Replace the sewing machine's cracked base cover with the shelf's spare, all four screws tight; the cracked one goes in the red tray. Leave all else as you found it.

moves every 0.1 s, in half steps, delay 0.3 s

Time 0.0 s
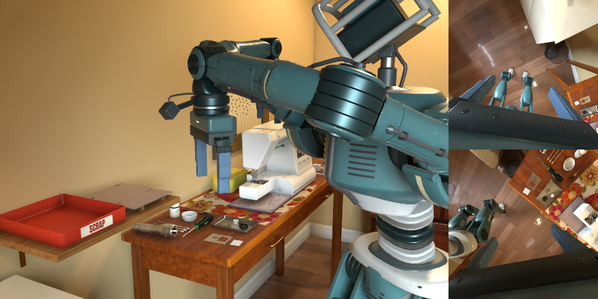C512 R532552604499600500465500594110e489504542 L492558456500600500463500593110e537515398

hold
R500494500 L500494500
R500480500e500482500 L500480500e500482500
R500464500e500464500 L500464500e500464500
R500458500e500456500 L500456500e500456500
R500462500e500458500 L500460500e500458500
R500470500e498468500 L500472500e500468498
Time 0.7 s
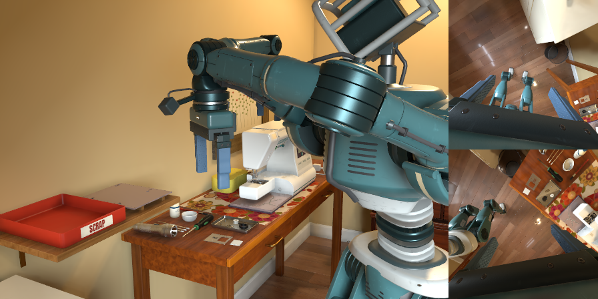C512 R532547604499600500465500594110e489500542 L492554456500600500463500593110e537511398

Re498484500 L500488500
hold
hold
hold
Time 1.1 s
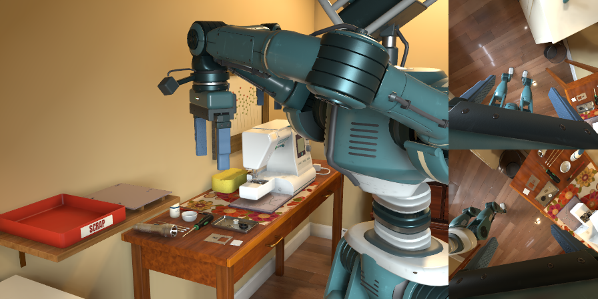C512 R532541604499600500465500593110e489493542 L492548456500600500463500593110e537504397

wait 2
L500500502
L501502506504496500500
L503504514508492497500
L504506520512488497500
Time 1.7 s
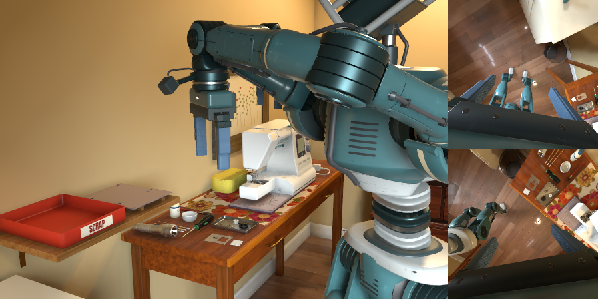C512 R532541604499600500465500594110e489493542 L492548456500600500463500593110e537504398

L504508526516484495500e500502500
L507508532517480492500e502500498
L508506539521474492500e500504498
L508506545525470488500e500508496
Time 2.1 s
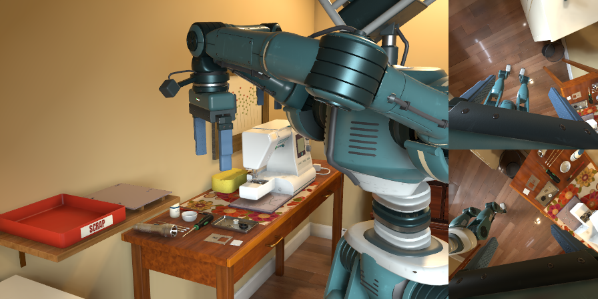C512 R532541604499600500465500593110e489494542 L492549460501600507456494590110e537505397

L511506549527466484500e500508496
L509502553530462481500e498510496
L509496559532458477500e499512494
L508490562533452471500e499512494
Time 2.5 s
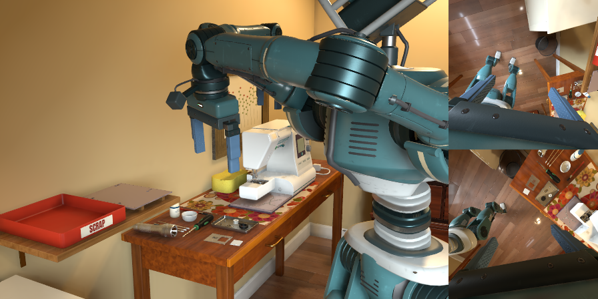C512 R532541604499600500465500594110e489494542 L494550467505597522441486579110e537506397

L506486564535448465500e499512494
L502480564537446461500e499514492
L498474562538442454500e499516492
L489466559539438446500e499516492
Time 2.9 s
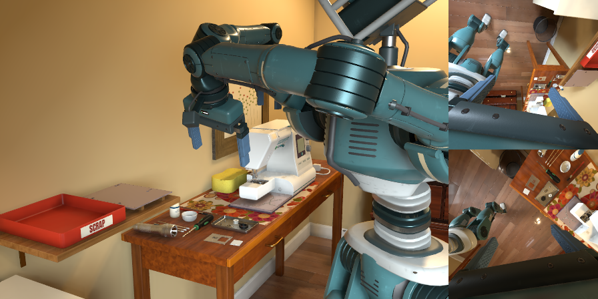C512 R532541604499600500465500594110e489494542 L495549482511586550413484547110e536509396

L481462554541436438500e499518492
L472460547542434430500e499518492
L461460540541434424500e499516494
L451460531543434418500
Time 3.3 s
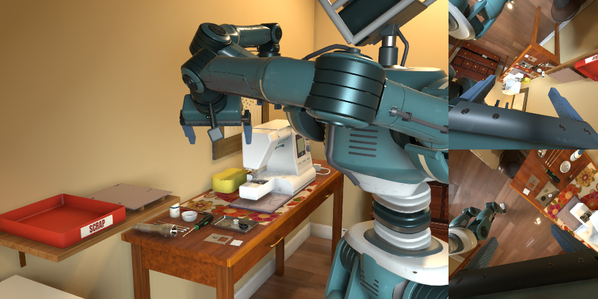C512 R532541604499600500465500593110e489493542 L494543495510563577401513503110e536512395

L444460519544436414500
L439456510546438409500
L436450504550442407500
L436446498554446407500
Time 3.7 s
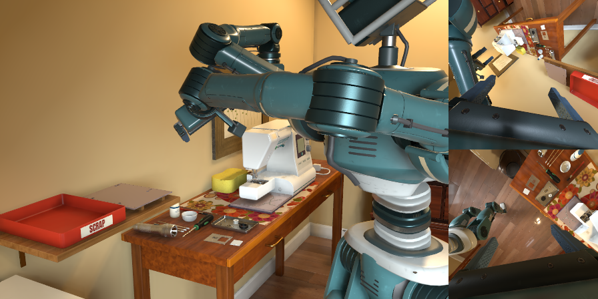C512 R532541604499600500465500594110e489494542 L485534503495533594434569472110e536516393

L437448488558448404500
L438458478560452404500
L439472469562454404500
L440488463564456404500
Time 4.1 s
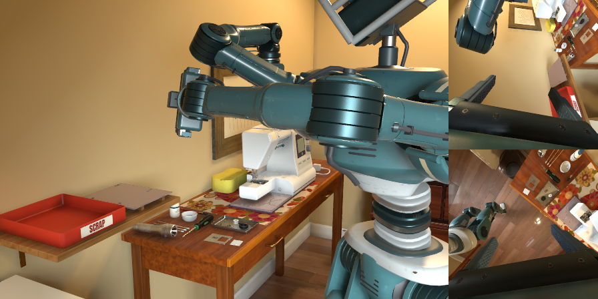C512 R532541604499600500465500594110e489494542 L471523503467508594506600493110e536517393

L444502459566456404500e498514498
L452516456566456404500e500506498
L462526453566456408500e500508498
L472534452566456412500e502508496
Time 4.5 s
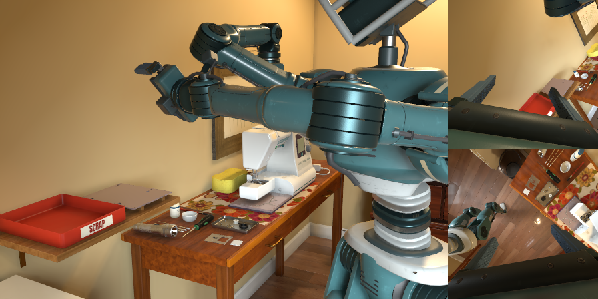C512 R532541604499600500465500594110e489493542 L458519496439501579563561548110e535520392

L481534449567454416500e502502498
L493538446563450418500e504500496
L503550442559448420500e505506491
L510572433555444421500e507512487
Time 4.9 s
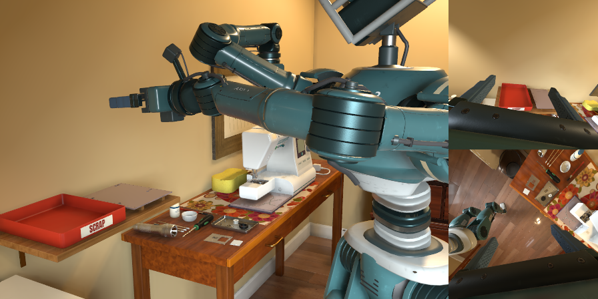C512 R532541604499600500465500594110e489494542 L450524486420515558556482581110e536521391

L519586426549440421500e509512485
L532590429543440424500e509508487
L544586436536440430500e509510487
L557580441530440435500e509510487
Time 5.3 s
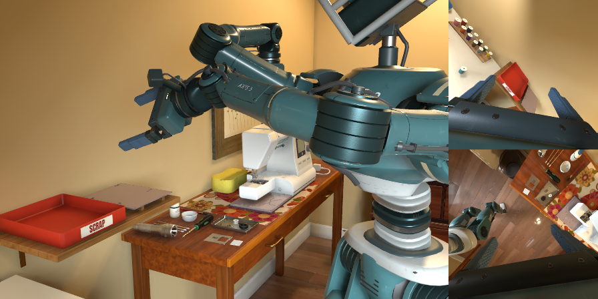C512 R532541604499600500465500593110e489493542 L451538472418544537494430571110e537523389

L563570446524442438500e509504489
L568562452519446442500
L568552458513448447500
L569542462510452453500
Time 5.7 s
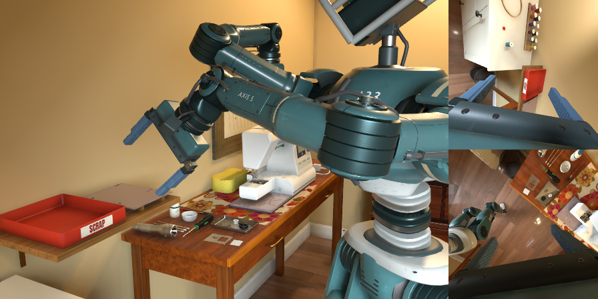C512 R532541604499600500465500594110e489493542 L460554460434572521438431538110e539525387

L569534466506456457500
L565526468502460460500
L558520473501466466500
L552514477499470470500e504508496
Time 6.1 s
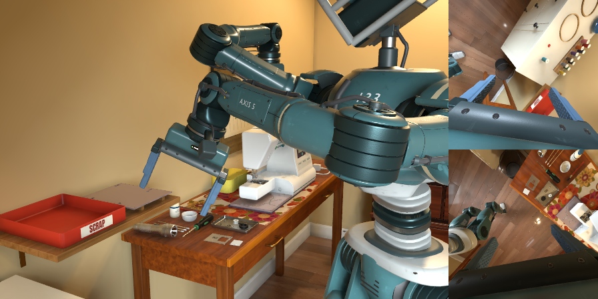C512 R532541604499600500465500593110e489494542 L478566449464593509407464496110e541526384

L546510480498474474500e502508498
L539508482496478478500e502504498
L533504487496484482500e502502498
L525502490497488486500e500502500
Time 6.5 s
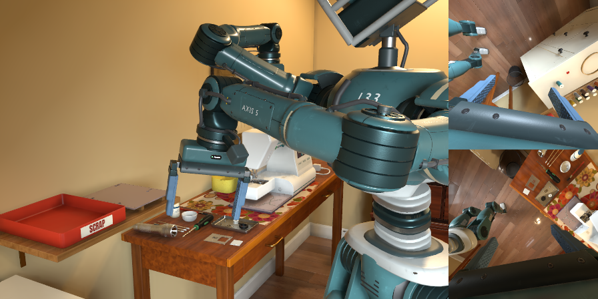C512 R532541604499600500465500594110e489494542 L490570443487599504405488471110e542528382

L515502493497492490500e500502500
L508502497e500500500
hold
L500498500500500500500
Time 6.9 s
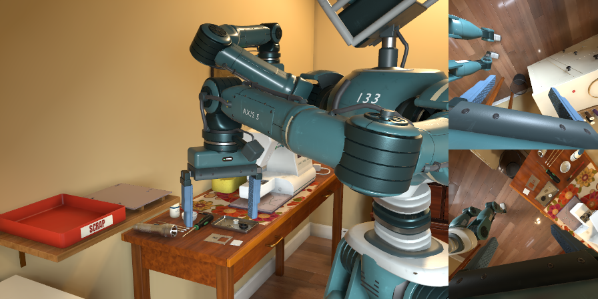C512 R532541604499600500465500593110e489494542 L497571441498600501408498461110e543528382

L500500500
hold
L500500500
R502500500
R506498497500496496500
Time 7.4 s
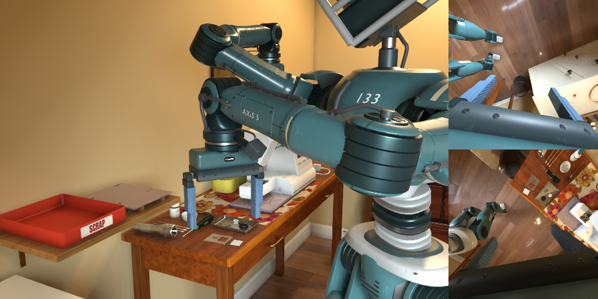C512 R532541604499600500465500593110e489494542 L498571440500600500408500460110e543528382

R510496495499494494500
R515496493499492490500e492508503
R521494490497488486500e488516505
R525492488495486484500e488520505
R529488485494484482500e488524503
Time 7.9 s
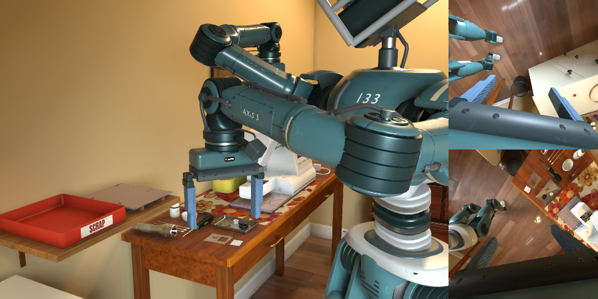C512 R533540603503600500462501592110e489494542 L498571440500600500408500460110e543528382

R532482481494480478500e488526501
R536480477490478477500e486530501
R538476472488478475500e486534505
R539472468486478473500e484540505
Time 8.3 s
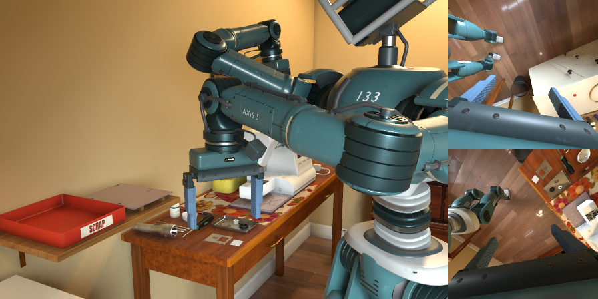C512 R539538600515599497452510587110e487498543 L498571440500600500408500460110e543528382

R539466462481478472500e484542505
R536462459477478470500e485548507
R534456453475478470500e487550507
R529452445471480472500e487552507
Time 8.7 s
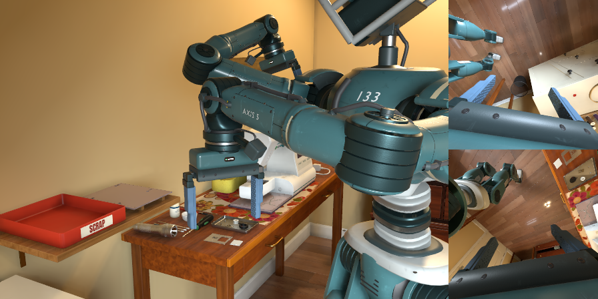C512 R549531593538592491441531574110e483508543 L498571440500600500408500460110e543528382

R523450440467482473500e489554509
R514448434463484473500e491558511
R505446427462488475500e493560511
R497446422460492478500e495566516
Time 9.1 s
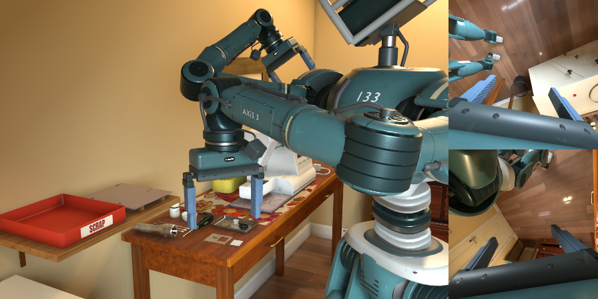C512 R555521581558579481440558555110e480519545 L498571440500600500408500460110e543528382

R486450417458496482500e500564520
R474454412459500486500e502568518
R462462409459502492500e506564518
R453472408460504500500e508560517
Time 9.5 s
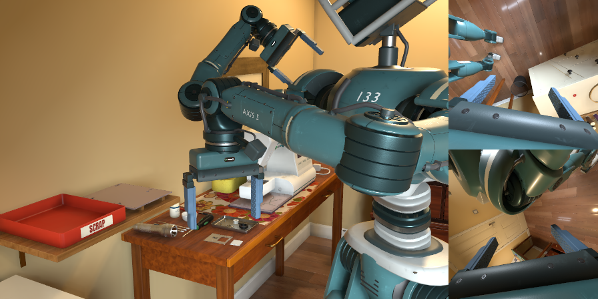C512 R555511566571563467446578533110e479529547 L498571440500600500408500460110e543528382

R450484410462504505500e510556517
R452498418465502515500e509548515
R457508426470496525500e510532517
R466514433477488530500e508520517
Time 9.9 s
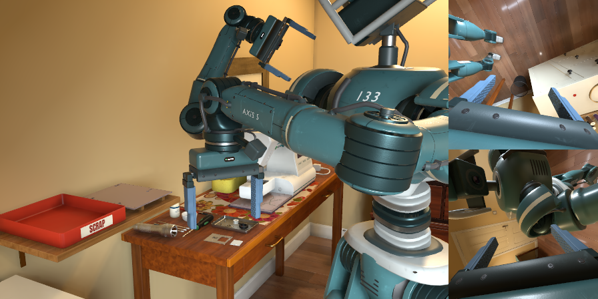C512 R545503544572546449449586506110e481546551 L498571440500600500408500460110e543528382

R476518440487480531500e504508524
R485520447498476526500e503496536
R490520457508476517500e506486548
R493520463513476507500e509484551
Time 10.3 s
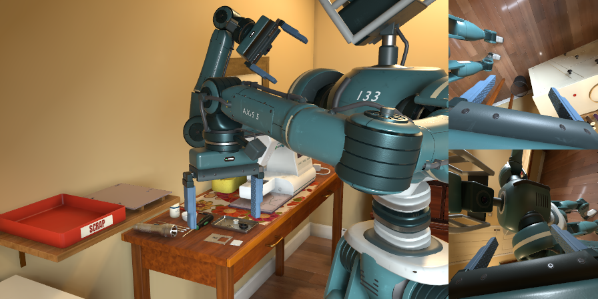C512 R537506529568551448434573486110e482551554 L498571440500600500408500460110e543528382

R491522465512476501500e509486549
R487526465512480495500e510488547
R485528463511490493500e512484547
R484530457513504491500e517476553
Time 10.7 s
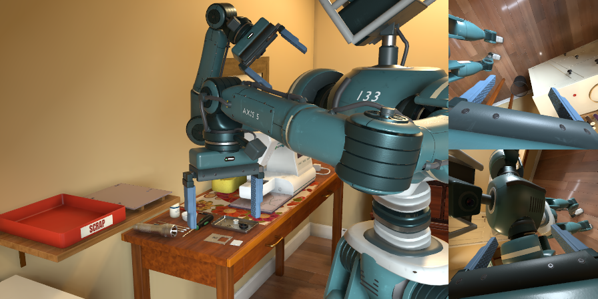C512 R535511520572560465432570479110e484548564 L498571440500600500408500460110e543528382

R481534447517518490500e517470551
R472538440521534492500e516470547
R462542439524544494500e518468547
R457544446522548496500e523464550
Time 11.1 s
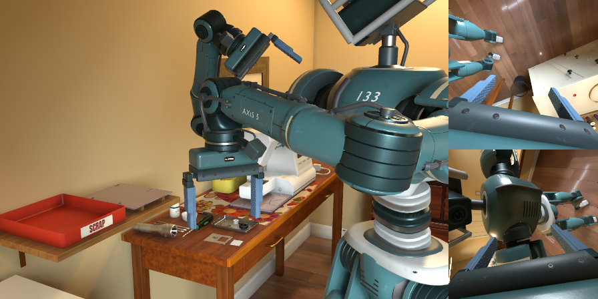C512 R531518511576558471437576487110e487544574 L498571441500600500408500460110e543527382

R452548454520550498500e524470548
R446550463516548499500e526476546
R443552471514544499500e526476540
R442550481512542499500e528480540
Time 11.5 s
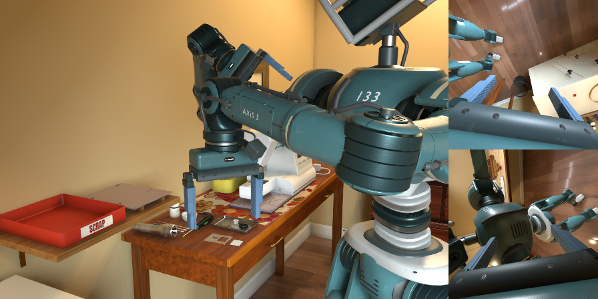C512 R523526500568561458440578516110e490538582 L498571440500600500408500460110e543528382

R445548489512540501500e527484536 Le500506500
R447548495510538501500e523488532
R450544499508534501500e523492528
R452540504506530499500e524490526 Le500500500
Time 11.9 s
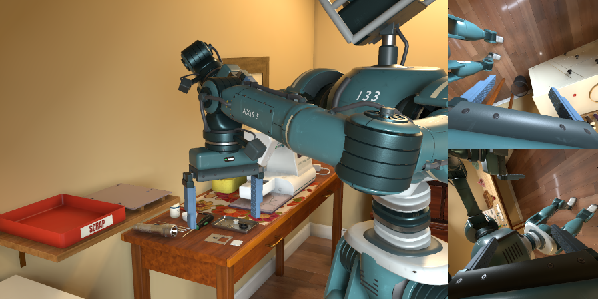C512 R511537494553565445450576542110e495534590 L497571440500600500408500460110e543527382

R459538508504526500500e524492524
R463534509504524502500e522494520
R467530511504520502500e520496516
R473524511504516502500e515496513
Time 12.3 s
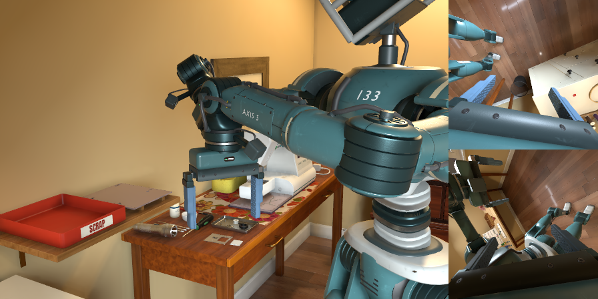C512 R499548495538568437464573558110e501531598 L498571440500600500408500460110e543528382

R477520508502514502500e513496511
R483516508502512500500
R489512507502508500500
R492508503
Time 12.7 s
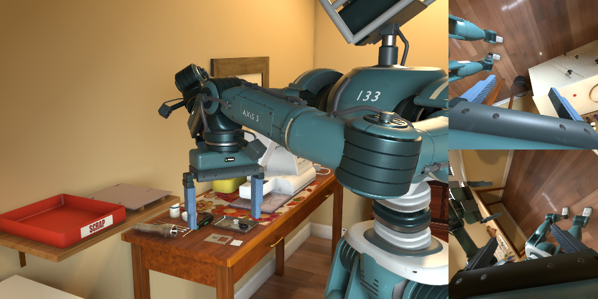C512 R493554497528570435471571564110e505530601 L498571440500600500408500460110e543529382

R496504500500502500500
hold
hold
hold
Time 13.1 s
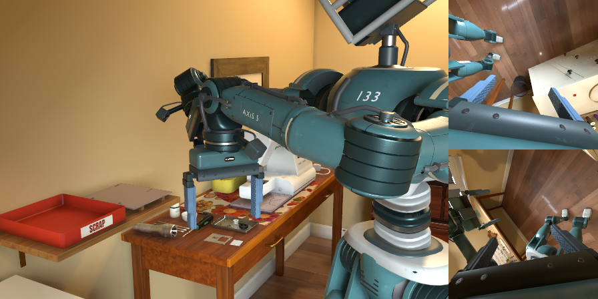C512 R491556498526571434474571566110e506530602 L498571440500600500408500460110e543529382

B500498497
B499495492
R500500502 B498491487
B496487482
B496484477
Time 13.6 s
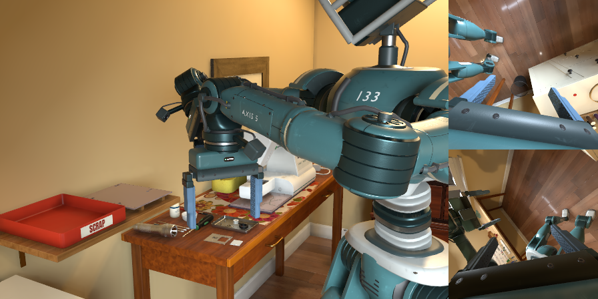C512 R491556499525571434475571566110e507530603 L497571442500600500408500461110e541529383

B495481473
B494478469
B493475464
B493472460
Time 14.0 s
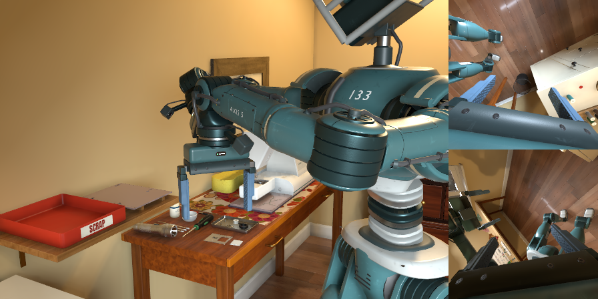C512 R491556513521571432480571568110e514530616 L493571455500600500406500467110e533529394

B492470457
B491468454
B491466452
B491464449
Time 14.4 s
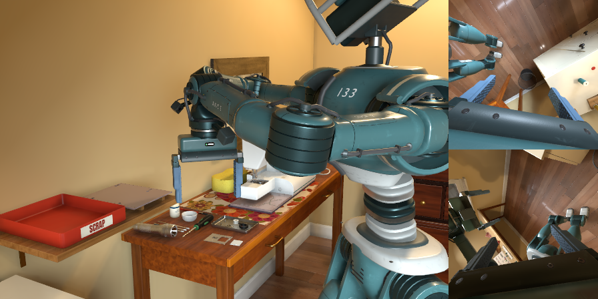C512 R492556533514571431487571569110e523530630 L488571476500600500403500477110e524529408

B490463447
B489463446
B489463446
B489462445
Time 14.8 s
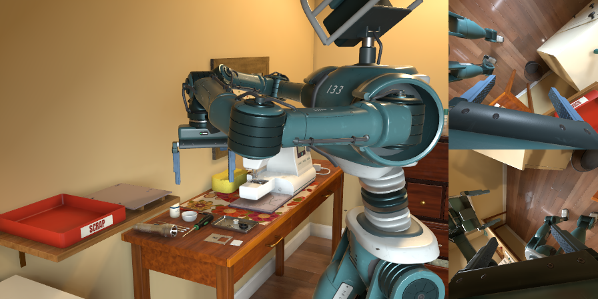C512 R499556567502571429499571571110e549530660 L485571511500600500400500494110e508529441

B489462445
B490462446
B490463447
B490464449
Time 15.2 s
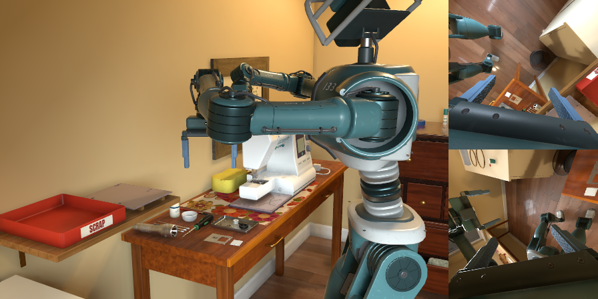C512 R512556598490571430510571570110e576530681 L489571545500600500401500510110e499529472

B490466451
B491468453
B492470456
B493472460
